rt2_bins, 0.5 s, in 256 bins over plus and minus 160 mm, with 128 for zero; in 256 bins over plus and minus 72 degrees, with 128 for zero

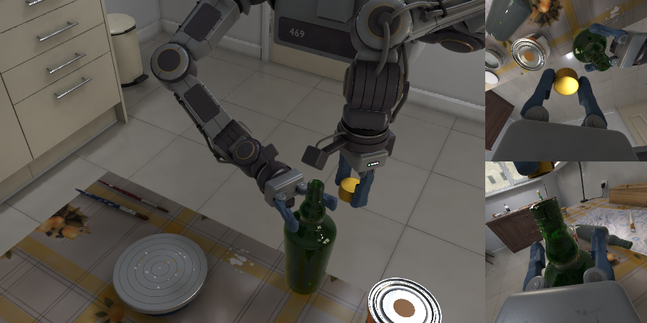R 399 114 206, 41 91 0, 91 -41 0, 72. L 412 174 308, 0 0 -100, -64 -76 0, 34. Base. Camera 931 306 793, -65 -40 -65, -53 85 -1

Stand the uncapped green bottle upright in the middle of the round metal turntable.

0 128 128 128 128 128 128 142 128 128 128 128 128 128 255 128 128 128
